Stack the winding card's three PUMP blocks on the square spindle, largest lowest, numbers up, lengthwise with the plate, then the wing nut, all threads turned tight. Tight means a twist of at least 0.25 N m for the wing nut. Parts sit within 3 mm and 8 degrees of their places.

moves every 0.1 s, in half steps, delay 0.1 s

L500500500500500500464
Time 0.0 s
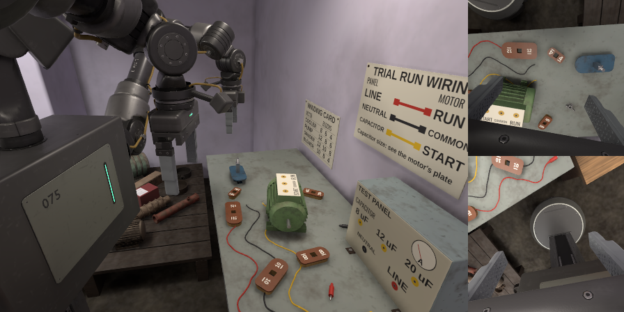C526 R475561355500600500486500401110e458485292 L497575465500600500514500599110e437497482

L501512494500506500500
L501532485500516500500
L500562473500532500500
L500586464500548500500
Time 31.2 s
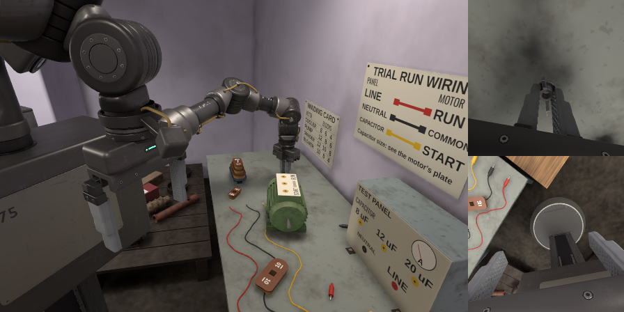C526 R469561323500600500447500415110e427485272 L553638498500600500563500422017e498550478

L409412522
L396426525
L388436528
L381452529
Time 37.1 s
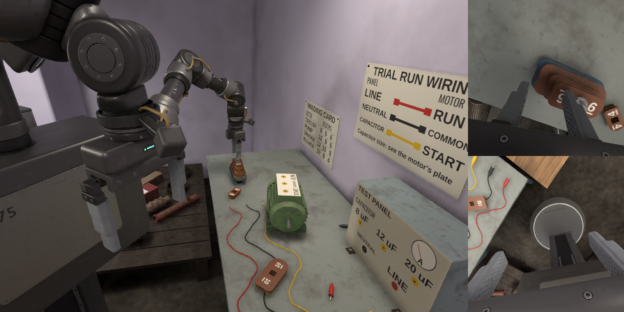C526 R469561323500600500447500415110e427485272 L503628522500600500535500406046e458528487

L507500445501476498500
L483500449500476500500e458498504
L463500457498476499500e446500505
L446500469498476499500
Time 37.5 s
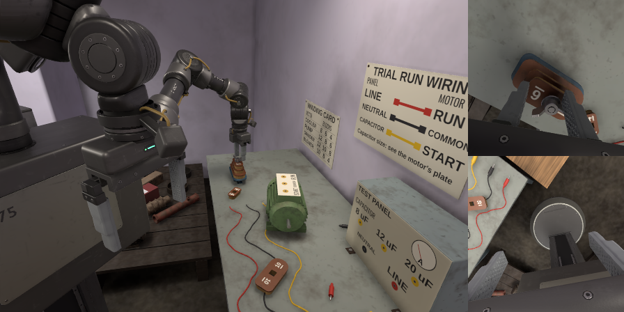C526 R469561323500600500447500415110e427485272 L505628514500600501550501413045e455528488

L440500482500476500500
L443498503500476500500
L452498525499476502500
L478500540499476502500
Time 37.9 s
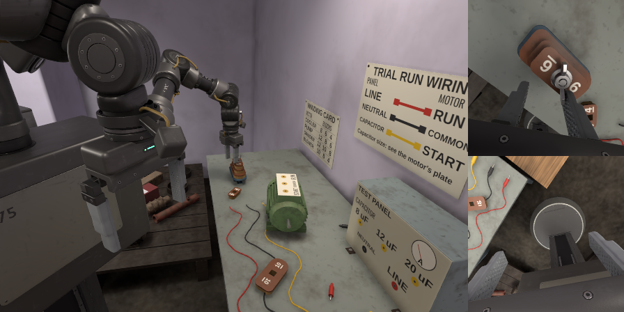C526 R469561323500600500447500415110e427485272 L495628510500600501564500423046e445527488

L501500547500476500500
L520500545500476500500
L531500537500476500500
L540500518500476500500
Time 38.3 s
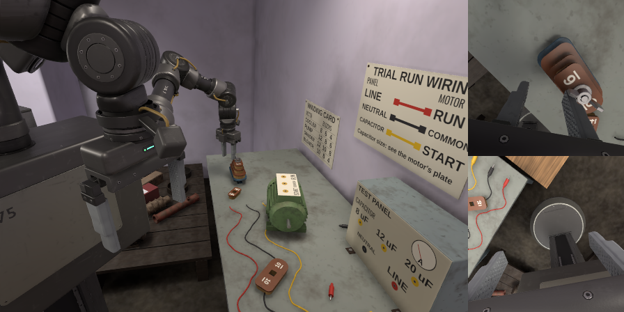C526 R469561323500600500447500415110e427485272 L494628519500600500577500436046e448530489

L548502497502476501500
L544500470502476501500
L527500453500476500500
L508500444501476498500
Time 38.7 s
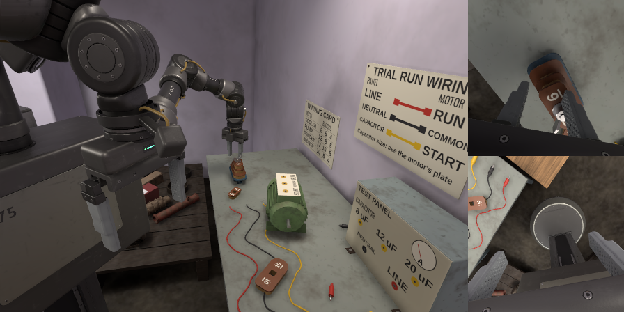C526 R469561323500600500447500415110e427485272 L501629517499600500586501449045e452532489

L487500445500476500500e462506504
L469500449500476500500
L457500456498476499500
L448500479498476499500
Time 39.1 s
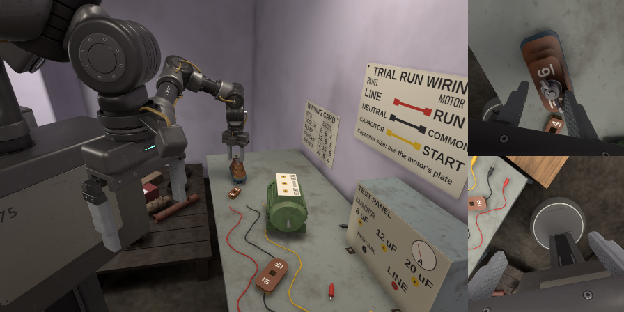C526 R469561323500600500447500415110e427485272 L500629509500600501593500462046e447532490

L447500503500476500500
L460500527499476502500
L479500543499476502500
L498500550500476500500
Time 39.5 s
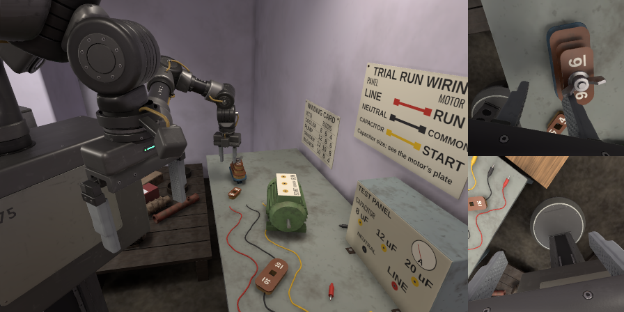C526 R469561323500600500447500415110e427485272 L491629507500600500597500478046e438532489

L510500547500476500500
L528500534500476500500
L545500518500476500500
L551500492502476501500
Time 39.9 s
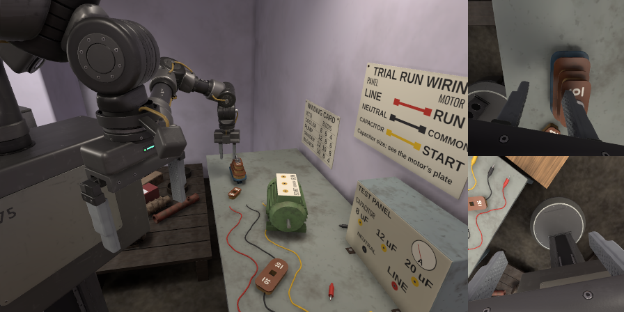C526 R469561323500600500447500415110e427485272 L492629516500600500600500494046e442534490

L548500470502474501500
L535500452501476498500
L520500450501478498500
L511500474500486500500
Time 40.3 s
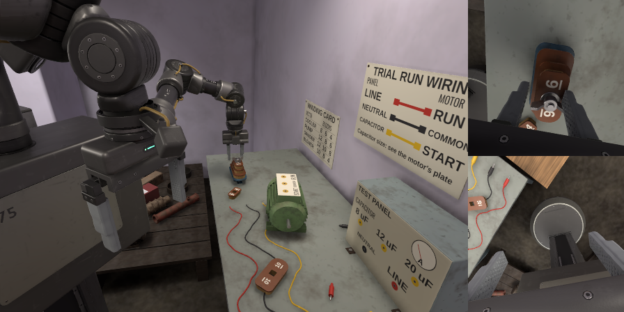C526 R469561323500600500447500415110e427485272 L501629512500600500599500511045e448536491

L508500502500494500500
hold
hold
L499500502
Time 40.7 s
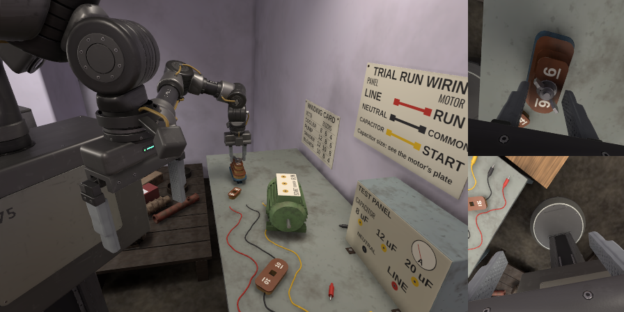C526 R469561323500600500447500415110e427485272 L503629510500600500599500517046e449536491

hold
hold
hold
L500500500500500500460
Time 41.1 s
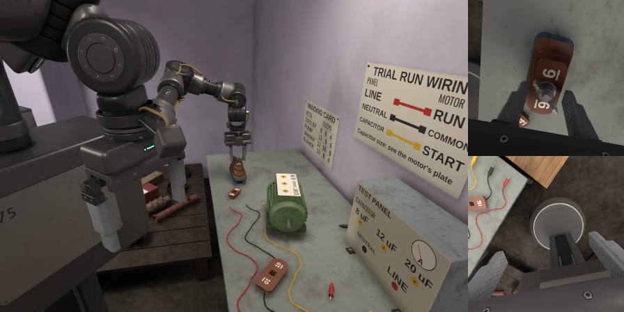C526 R469561323500600500447500415110e427485272 L503629510500600500599500517046e449536491

L500500500500500500460
L500500500500500500460
L500498500500500500463
hold
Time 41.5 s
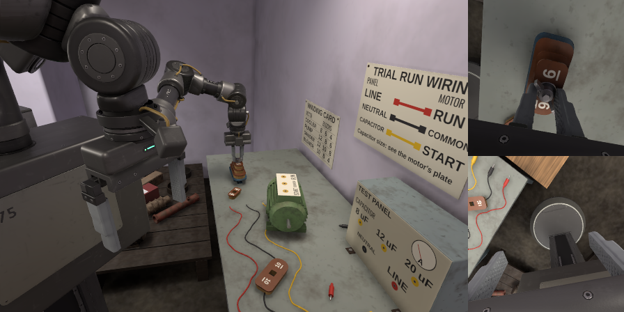C526 R469561323500600500447500415110e427485272 L503629510500600500599500517019e449536491

L500498500
L500498500500506500500
L500498500500538500500e503496499
L500498500500572500500
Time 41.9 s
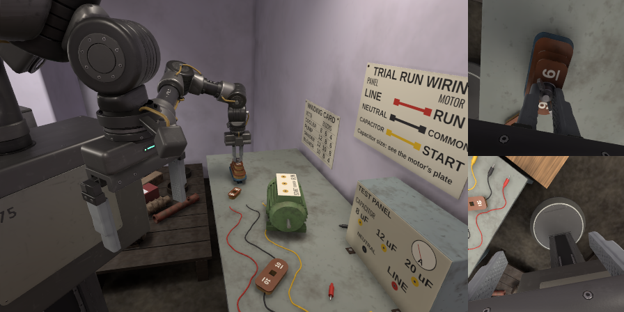C526 R469561323500600500447500415110e427485272 L503629510500600500599500514017e449536491

L500498500500594500500
L500498500500602500500
L500498500500602500500
L500498500500602500500e511480492
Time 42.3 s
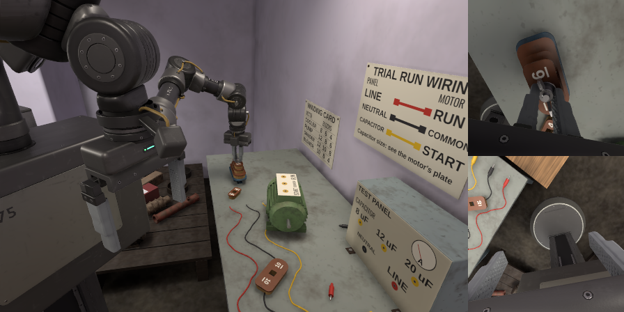C526 R469561323500600500447500415110e427485272 L503629510500600500584500446017e451532489

L500498500500600500500
L500500500500600500500
L500500500500594500500
L500500500500584500500
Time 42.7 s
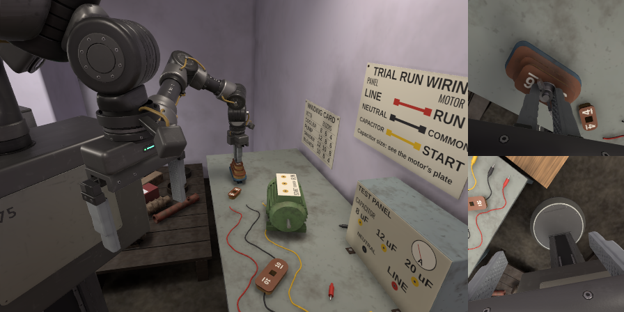C526 R469561323500600500447500415110e427485272 L503629510500600500534500406017e454528488

L500498500500566500500
L500498500500550500500
L500498500500530500500
hold
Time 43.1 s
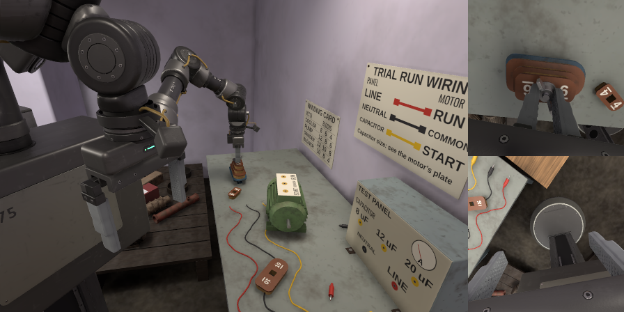C526 R469561323500600500447500415110e427485272 L503629510500600500502500400018e455525487

hold
hold
L500498500501504498540
L500494500501504498540
L500476500500504500540
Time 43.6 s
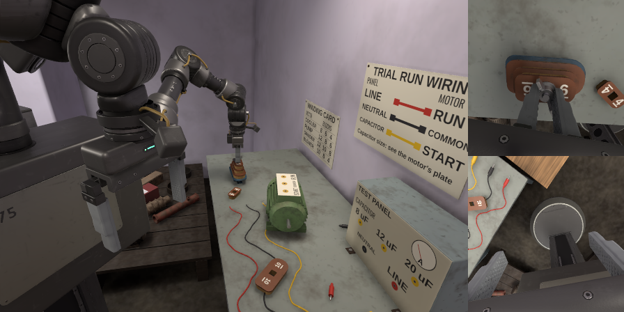C526 R469561323500600500447500415110e427485272 L503629510500600500500500400018e455525486

L498452499500504500540e487476489
L495428493500502500534
L491410482
L481408466
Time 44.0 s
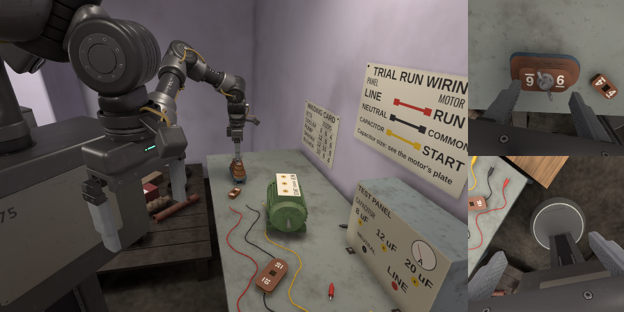C526 R469561323500600500447500415110e427485272 L502619509500600500498500400070e453521484

L475414452
L474434449500500500500
L478450458
L487474476
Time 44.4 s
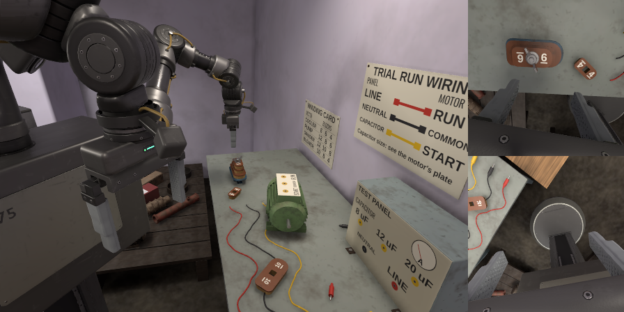C526 R469561323500600500447500415110e427485272 L498604501500600500498500400070e445509478

hold
hold
hold
hold
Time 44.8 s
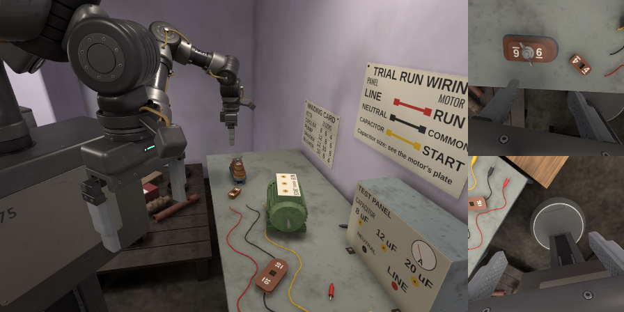C526 R469561323500600500447500415110e427485272 L497602499500600500498500400070e443507476

hold
hold
hold
hold
hold
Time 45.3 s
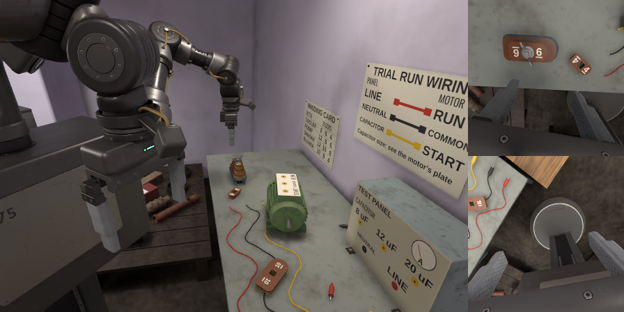C526 R469561323500600500447500415110e427485272 L497602499500600500498500400070e443507476

hold
hold
hold
hold
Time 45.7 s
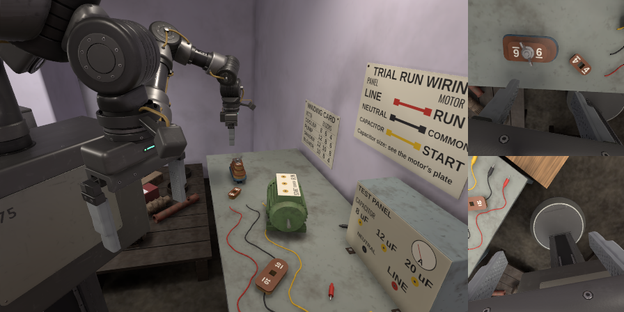C526 R469561323500600500447500415110e427485272 L497602499500600500498500400070e443507476

hold
hold
hold
hold
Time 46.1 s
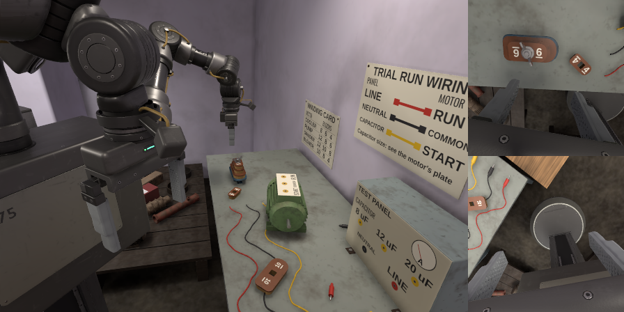C526 R469561323500600500447500415110e427485272 L497602499500600500498500400070e443507476

done
